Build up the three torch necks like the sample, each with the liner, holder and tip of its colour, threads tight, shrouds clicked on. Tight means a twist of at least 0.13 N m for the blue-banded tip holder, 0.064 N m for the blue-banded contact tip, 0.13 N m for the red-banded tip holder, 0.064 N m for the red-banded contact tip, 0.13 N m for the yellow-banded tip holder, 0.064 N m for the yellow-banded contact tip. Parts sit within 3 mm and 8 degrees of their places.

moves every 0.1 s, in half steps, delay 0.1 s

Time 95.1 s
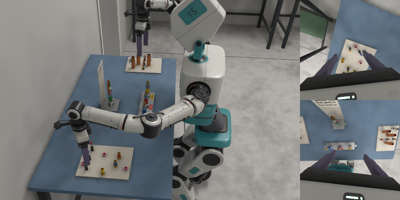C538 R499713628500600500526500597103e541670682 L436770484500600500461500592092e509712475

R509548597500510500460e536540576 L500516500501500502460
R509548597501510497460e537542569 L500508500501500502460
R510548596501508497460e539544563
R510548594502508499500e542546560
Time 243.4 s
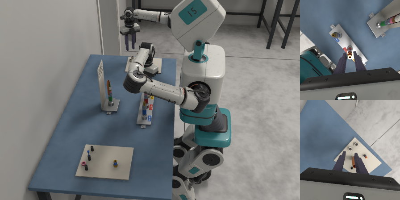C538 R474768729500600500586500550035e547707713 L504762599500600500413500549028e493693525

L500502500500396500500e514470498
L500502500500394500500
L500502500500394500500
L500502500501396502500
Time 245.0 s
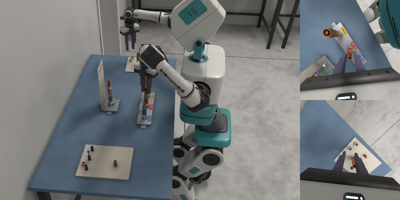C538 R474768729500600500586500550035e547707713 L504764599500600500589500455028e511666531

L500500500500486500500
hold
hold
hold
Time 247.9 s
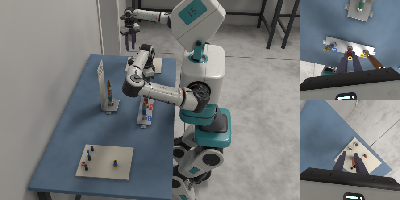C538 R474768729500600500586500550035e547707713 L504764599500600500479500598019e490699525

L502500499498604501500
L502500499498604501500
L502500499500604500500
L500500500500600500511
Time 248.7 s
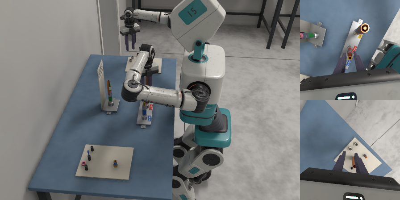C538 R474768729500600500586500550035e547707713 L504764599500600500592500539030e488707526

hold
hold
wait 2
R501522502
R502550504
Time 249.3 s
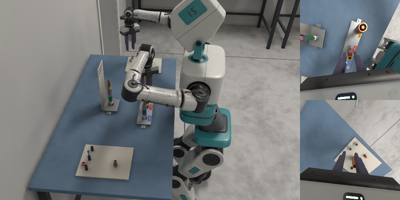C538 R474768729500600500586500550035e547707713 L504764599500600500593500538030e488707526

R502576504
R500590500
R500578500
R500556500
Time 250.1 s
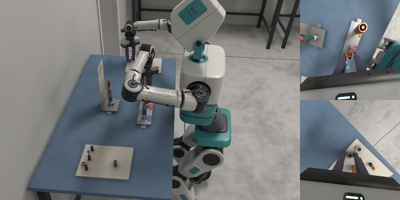C538 R474792730500600500586500550035e547715715 L504764599500600500593500538030e488707526

hold
R500500500500500500478
hold
hold
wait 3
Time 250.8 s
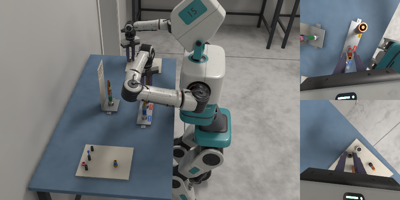C538 R474792730500600500586500550020e548715715 L504764599500600500593500538030e488707526

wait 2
R500500500502500499490
hold
R500500500500500500500
hold
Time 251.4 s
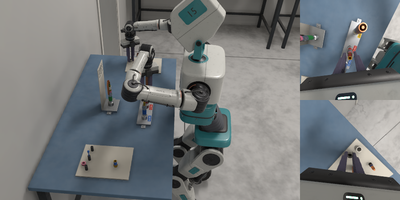C538 R474792730500600501586500550020e547715715 L504764599500600500593500538030e488707526

hold
R501478497 L500480500500492500500
R502450495 L499456498500484500500
R504422485 L498432496500478500500
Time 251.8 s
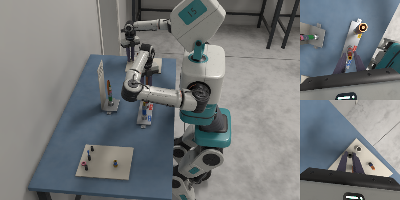C538 R474790730500600500586500550020e548715715 L504763599500600500592500540030e489706526

R507408471 L495424494500476500494
R511408451 L485442476500474500500e517452475
R515416436 L471470454500472500500e518462448
R517428422 L457494434500474500504e512490429
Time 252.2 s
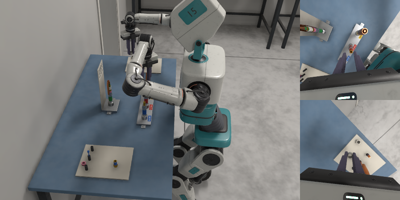C538 R476772723499600501586500550020e551708715 L502748597500600500583500556030e491697524

R521442410 L447510421500474500500
R522456402 L442516414500474500500
R522466398 L442516414497474499500
R522474393e496478491 L442516414498474501500
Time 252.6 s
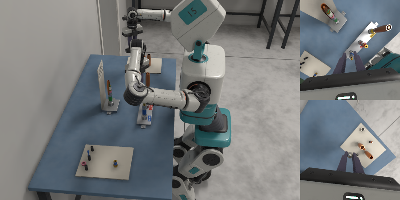C538 R480758704499600501586500550020e554702715 L491749580500600501570499572030e494698506

R524480393 L442516414498474501500
R524482393 L442516414498474501500
R524482393 L443514416498472501500e528512446
R523484391 L443514416498472501500
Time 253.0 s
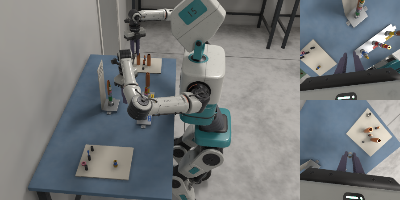C538 R486753681499600501586500550020e552698713 L478752561500600501554499584024e499704491

R523484391e472470471 L442514414498474501500
R522482393e469466466 L442516414498474501500
R522482393e467468460 L442516414499474503500
R522482393e464470455 L442516414501474502500
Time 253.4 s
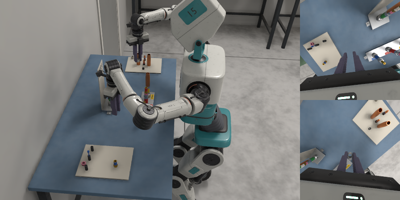C538 R491749657500600501586500550020e546691707 L466756542501600500535500594024e505707481

R524482393e464468450 L442516414500474500500
R524482393e464468444 L442516414498474501500
R522482393e464468439 L443514416498474501500
R522484393e466470434 L443514416499474503500
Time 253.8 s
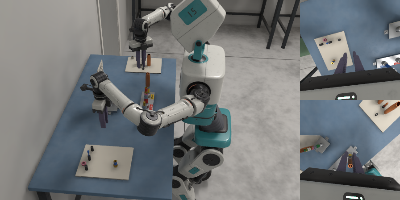C538 R496745633500600501586500550020e538684695 L453759523501600501515499599024e509710476

R523490395e468472429 L443518416499474503500
R524500397e470478428 L448530425498472501500
R521508405e473484431 L457542438498472501500
R514520430 L472546462499476503500
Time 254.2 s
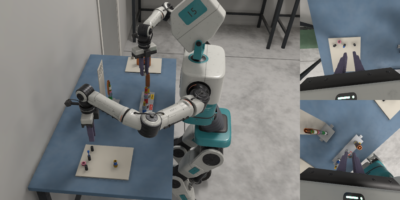C538 R502743610500600501586499550020e531678679 L441764504501600501494499600024e508712476

R509526461 L486540484499478503500
R504522485 L495526498498482501500
R501512497 L498514501498490501500
R498506501
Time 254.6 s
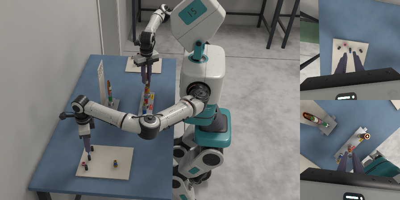C538 R504747599500600500586500550020e527677671 L437773499500600500478500597024e508715476

R498504501 L500502500
hold
hold
hold
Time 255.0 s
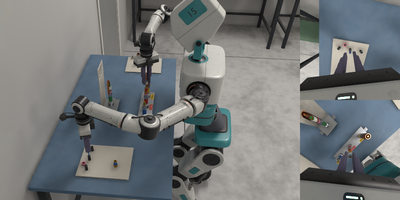C538 R504748599500600500586500550020e527678671 L437773499500600500476500597024e508715476

R500514500
R500530500 L500500500500498500500
R500532500
R500524500
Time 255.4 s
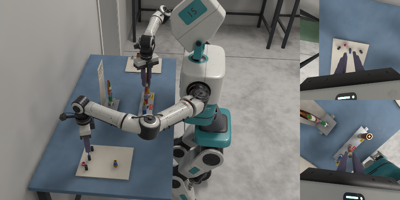C538 R504752599500600500586500550020e526679671 L437773499500600500476500597024e508715476

R500518500
R500512500
hold
hold
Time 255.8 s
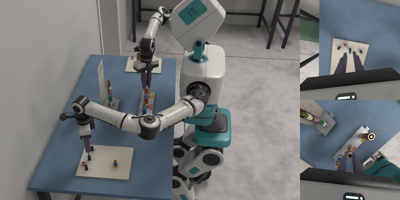C538 R504756599500600500586500550020e525681671 L437773499500600500476500597024e508715476

R500500500
hold
R500502500
R500516500
R500528500
R500524500
R500516500500500500514
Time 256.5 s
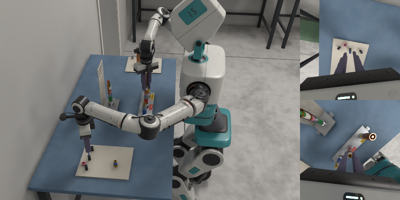C538 R504759599500600500586500550020e524682671 L437773499500600500476500597024e508715476

R500508500500500500513
hold
hold
R500502500
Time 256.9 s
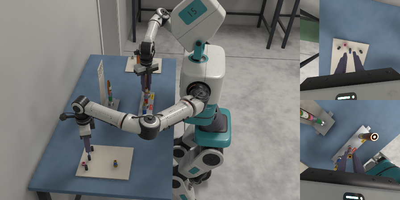C538 R504761599500600500586500550032e523683671 L437773499500600500476500597024e508715476

hold
hold
hold
R501478502500498500500e509488500
R500454504500494500500e516480506
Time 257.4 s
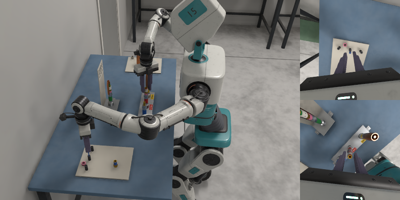C538 R504761599500600500586500551033e523683671 L437773499500600500476500597024e508715476

R500432520500490500500e522480519
R498422538500490500494e528482533
R496434565500488500500e535490552
R497454587500488500500e537502567
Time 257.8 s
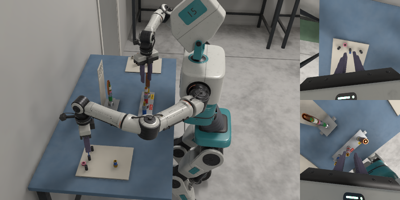C538 R504746606500600500582501557033e528679675 L437773499500600500476500597024e508715476

R496478598501490497504e538516575
R496498603502490499500e538526575
R496512603502488499500e539532572 L500500500
R498518602502488499500e542536569
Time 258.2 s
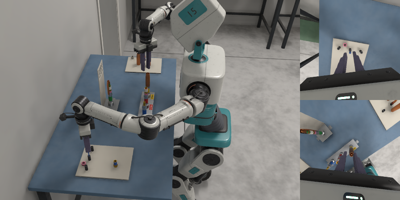C538 R503742628500600499577501564027e537682692 L437773499500600500476500597024e508715476

R497524600502490499500e544540564
R495526601502490499500e548540557
R495528601502490499500
R497528600502490499500
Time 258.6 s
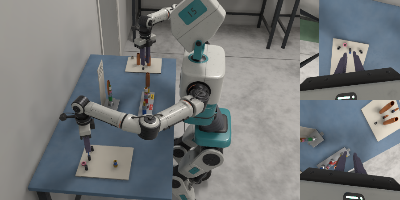C538 R502747650500600499571501570027e547691707 L437773499500600500476500597024e508715476

R497526600503488501500
R497526600503488501500
R496526598502490499500e548530529
R494526599502490499500e546526523
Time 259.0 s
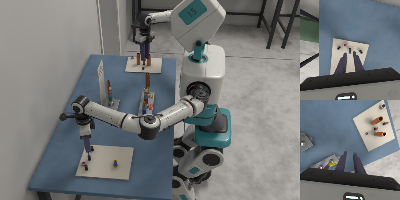C538 R501754672500600499565500576027e558701716 L437773499500600500476500597024e508715476

R495526601501488502500e542528521
R497528600502488499500
R497526600502490499500
R494526599503490501500
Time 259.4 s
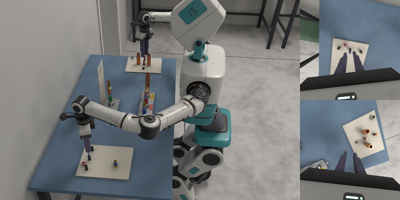C538 R500760695501600499558500581027e567707721 L437773499500600500476500597024e508715476

R493526597501488502500
R495526590501488502500
R496522570503490501500
R498518545503492501500
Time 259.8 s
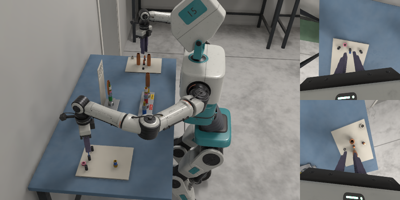C538 R499765715500600499551501586027e572712723 L437773499500600500476500597024e508715476

R497512523503494501500
R499510507502496499500
hold
hold
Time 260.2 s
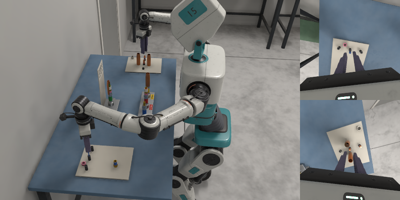C538 R499768720501600500547500588027e573713723 L437773499500600500476500597024e508715476

hold
R500520500
R498544501
R500568500
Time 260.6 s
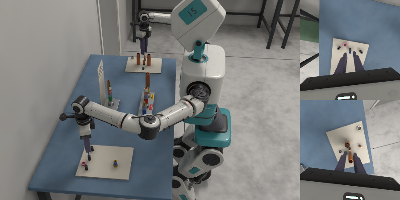C538 R499771720501600500547500588027e573713723 L437773499500600500476500597024e508715476

R500580500
R500568500e507508501
R500548500
R499526498
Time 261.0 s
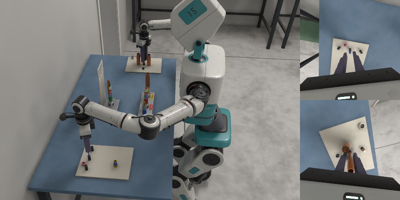C538 R499786720501600500548499588027e573716724 L437773499500600500476500597024e508715476

R500514500
hold
hold
R500500500501498502473
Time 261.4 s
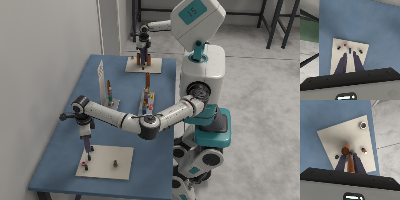C538 R499789720501600500547500588027e573717724 L437773499500600500476500597024e508715476

hold
R500500500500500500500
hold
hold
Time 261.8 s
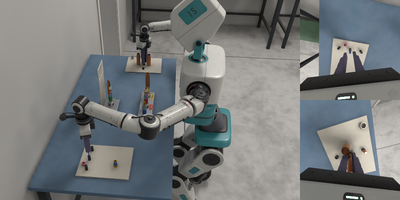C538 R499789720500600500547500588011e574717724 L437773499500600500476500597024e508715476

hold
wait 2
R500480500500496500500
R500454500500492500500
R500426500500488500500
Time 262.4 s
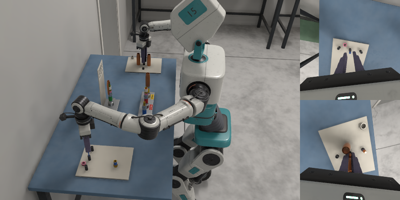C538 R499786720500600500545500589011e574717724 L437773499500600500476500597024e508715476

R499408498500486500500
R500402491500486500500
R501408482499486498500
R501428458499486498500
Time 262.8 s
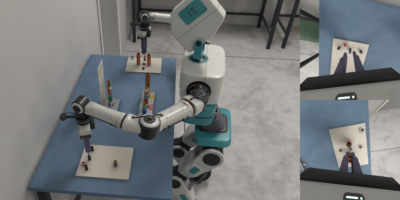C538 R499766719499600500536500593011e573713723 L437773499500600500476500597024e508715476

R503452433500486500500e489476494
R504468412500484500500
R504474402499484498500
R503478400499486498500
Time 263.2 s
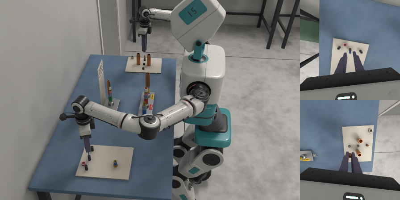C538 R499756703499600501524500597011e570708722 L437773499500600500476500597024e508715476

R505478399497486499500
R504476397497486499500e466470482
R504476397498486501500e462466478
R504476397498486501500e458468475
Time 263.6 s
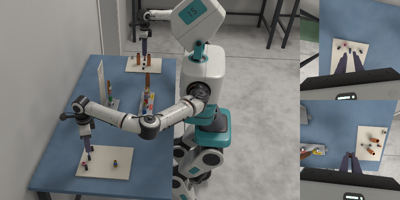C538 R500751680500600501514499599011e563703719 L437773499500600500476500597024e508715476

R505478399497486499500e454468470
R503476400497486499500e449466464
R502476398500486500500e449464459
R504476397498484501500e448464453
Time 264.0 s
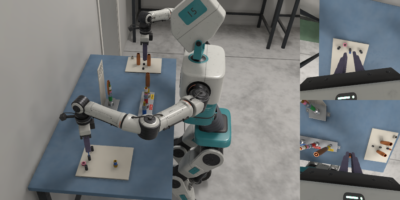C538 R501745658500600501503499600011e553696712 L437773499500600500476500597024e508715476

R504478397497484499500e450464448
R503476400497486499500
R503476400498486501500
R502478398498486501500
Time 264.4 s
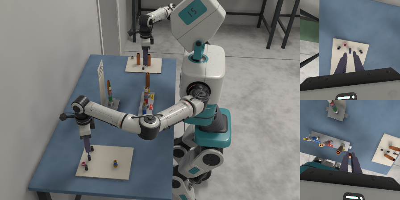C538 R502740635500600500491500600011e541687700 L437773499500600500476500597024e508715476

R504482397500486500500e457468425
R504490397500486500500e461472423
R503502400498486501500e464482424
R503522413498486501500e467496436
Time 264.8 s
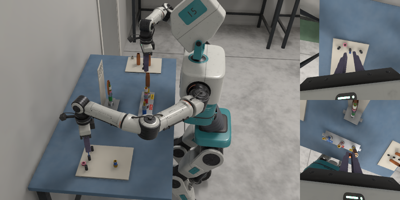C538 R504737612500600501480499598011e531680683 L437773499500600500476500597024e508715476

R502538431498486501500e469508450
R502542460498486501500e478514475
R502536484498486501500e486516493
R500522496498490501500e494512501
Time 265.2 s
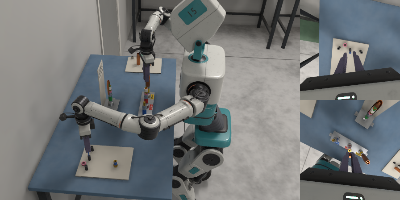C538 R504745599500600501470499595011e525681671 L437773499500600500476500597024e508715476

R500512500500494500500e496506502
Re499502503
R498502501
hold
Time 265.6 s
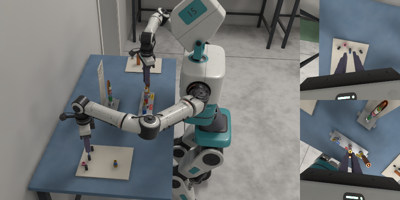C538 R504747599500600500466500594011e523683671 L437773499500600500476500597024e508715476

hold
hold
R501516502
R501528502
R500526500
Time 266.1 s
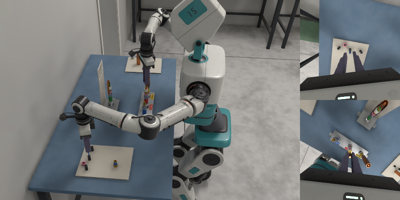C538 R504749599500600500466499594011e523683672 L437773499500600500476500597024e508715476

R500518500
R500514500
R500510500
R500506500
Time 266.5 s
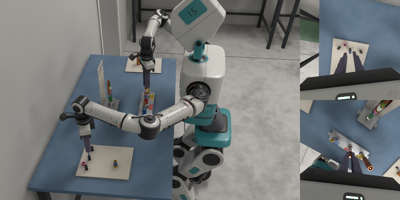C538 R504753599500600500466500594011e522685672 L437773499500600500476500597024e508715476

hold
hold
R500504500500530500500
R500504500500564500500e512480497
R500504500500586500500
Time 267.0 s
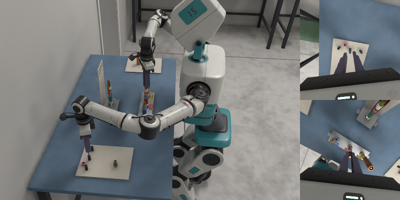C538 R504754599500600500475500597011e522685672 L437773499500600500476500597024e508715476

R500504500500600500500e517470494
R500504500500604500500
R500504500500604500500e520468491
R500504500500606500500
